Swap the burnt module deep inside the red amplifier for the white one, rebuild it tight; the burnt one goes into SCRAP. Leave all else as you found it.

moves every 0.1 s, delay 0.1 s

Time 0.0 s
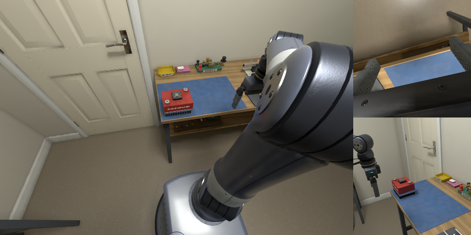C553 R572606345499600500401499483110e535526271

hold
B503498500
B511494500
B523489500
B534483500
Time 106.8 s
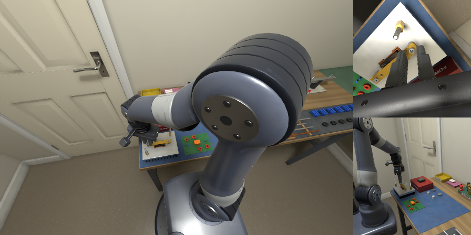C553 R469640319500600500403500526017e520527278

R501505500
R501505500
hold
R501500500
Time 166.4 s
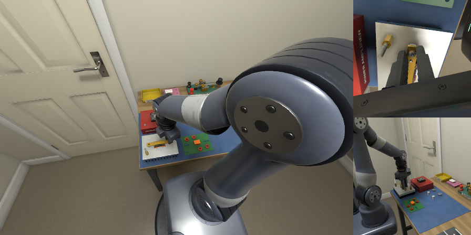C553 R491641323500600500550500413015e529525273

R500499500500556500500
R501499500500555500500
R501500500500555500500
R500500500500556500500
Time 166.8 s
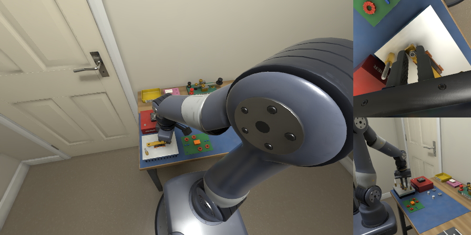C553 R491641323500600500468500405015e529525273

R500500500500555501500
R501500500500556501500
R501500500500556500500
R500499500500556500500
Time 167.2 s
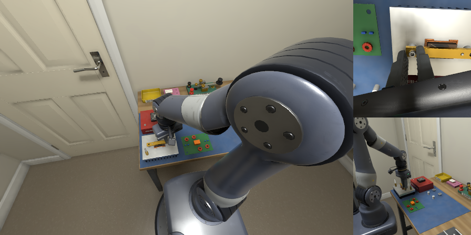C553 R491642323500600500408500460015e529525273

R500499500501555500500
R501500499501555500500
R501500499500556501500
R501500500500555501500
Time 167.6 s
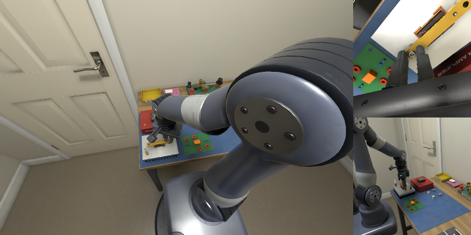C553 R491641323500600500409500541015e529525273

R501500500500555500500
R500500500500555500500
R500499500500555500500
R500499500501556500500
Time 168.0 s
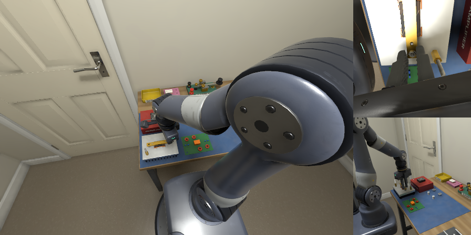C553 R491642323500600500459500591015e529525273

R501500500501556500500
R501500500500556501500
R501500500500552501500
R500500500500533500500
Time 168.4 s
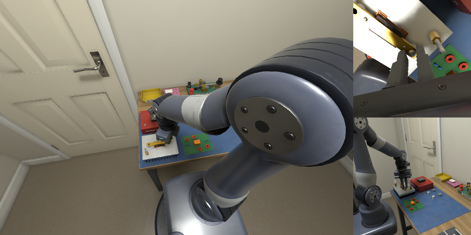C553 R491641323500600500548500587015e529525273

R500500500500512500500
hold
R501499500500500500484
hold
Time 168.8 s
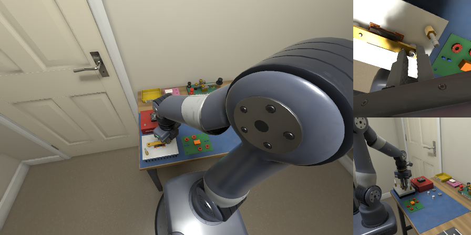C553 R491642323500600500565500576015e529525273

hold
hold
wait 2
R501500500500477500500
R501500500500453500500
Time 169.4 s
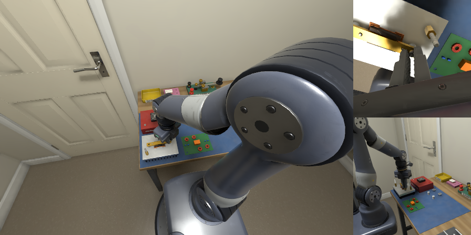C553 R491641323500600500565500576009e529525273

R501500500500445500500
R501500500500444500500
R501500500500444500500
R501500501500445500500
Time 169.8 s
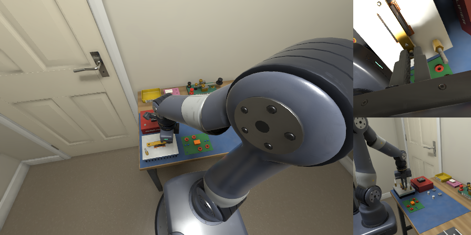C553 R491641323500600500495500600009e529525273

R501500501500444499500
R501500501500444499500
R500500500500444500500
R500500500500444500500
